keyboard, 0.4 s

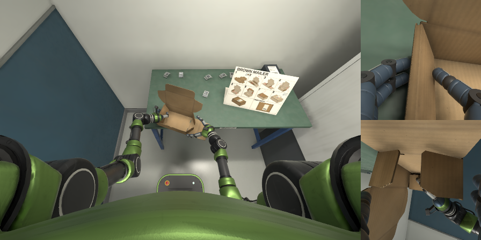R 94 843 396, -74 45 51, -46 22 -86, 126, tips 0 -78 144, 12 76 145, -12 76 145. L -129 878 534, 35 61 71, 93 -11 -36, 30, tips 0 24 146, 12 -22 147, -12 -23 147. Base. Head 0 62. Camera 912, 0 88 47, 100 0 0

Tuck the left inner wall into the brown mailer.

R> d4 f7 w6 q2 l1 x1 thumb 0 -4 -3 index 0 5 -3 middle 0 5 -3 L> x3
